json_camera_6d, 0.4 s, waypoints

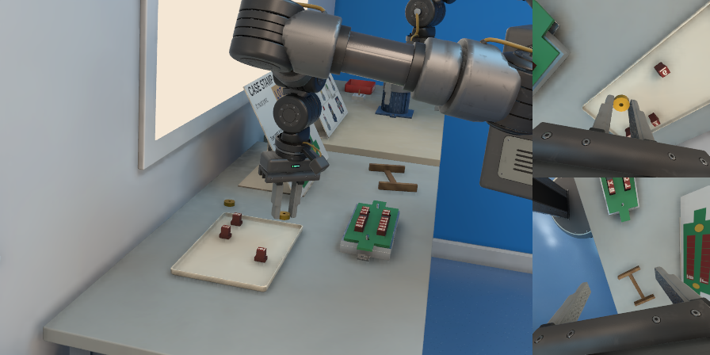R 343 -177 1611, -8 95 31, -96 -15 22, 104. L 36 66 1354, -11 91 39, -93 5 -37, 25. Camera 561, 7 -95 -31
{"right": {"position": [0.343, -0.177, 1.611], "rotation": [-0.258, 0.282, -0.924, -0.963, -0.151, 0.223], "gripper": 0.104}, "left": {"position": [0.036, 0.066, 1.354], "rotation": [0.355, 0.403, -0.844, -0.929, 0.047, -0.368], "gripper": 0.025}}

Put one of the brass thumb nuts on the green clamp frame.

{"right": {"position": [0.343, -0.177, 1.611], "rotation": [-0.249, 0.289, -0.924, -0.965, -0.152, 0.212], "gripper": 0.104}, "left": {"position": [0.164, 0.081, 1.369], "rotation": [0.129, 0.398, -0.908, -0.988, -0.022, -0.150], "gripper": 0.019}}
